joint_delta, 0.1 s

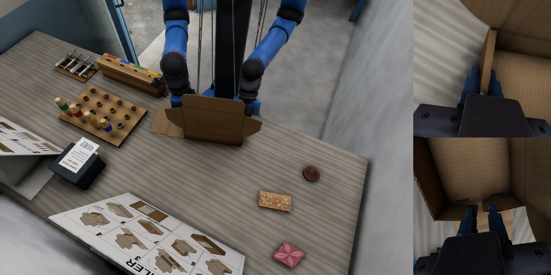R joints -12 5 101 4 -103 -77, 461 -114 71, 4 8 -100, 100 0 4, 22. L joints -23 -10 102 -14 -61 26, 472 100 23, 56 -1 -83, -1 -100 0, 15. Torso joints 731. Base. Camera 960 52 770, -50 -9 -86, -16 99 -1

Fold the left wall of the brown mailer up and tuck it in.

R505504487502500496502 L498505477493523509497 T499 B500500500
